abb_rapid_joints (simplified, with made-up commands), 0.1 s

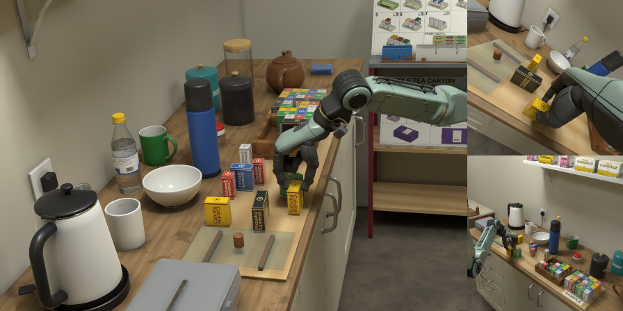R joints -22 5 106 -22 -78 33, 587 142 80, 3 -1 -100, 98 -22 4, 12, tips 19 33 149, 21 77 151, 8 53 89, -13 49 79. Torso joints 786. Camera 599 1454 776, 9 -90 -42, -99 -5 -9
MoveAbsJ [-22.1,4.9,105.9,-21.5,-78.0,32.8], v10, fine, tool0;
g_MoveTo 12.5;
Set_thumb [19.3,33.5,149.0];
Set_index [20.6,77.5,150.8];
Set_middle [8.1,52.6,89.2];
Set_ring [-13.2,48.7,79.4];
Set_torso [786.5];

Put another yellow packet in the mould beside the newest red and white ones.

MoveAbsJ [-22.1,4.9,105.8,-21.5,-78.0,32.8], v10, fine, tool0;
g_MoveTo 0.0;
Set_thumb [19.8,37.6,147.7];
Set_index [21.2,71.5,149.5];
Set_middle [8.2,52.4,88.6];
Set_ring [-13.2,48.4,78.9];
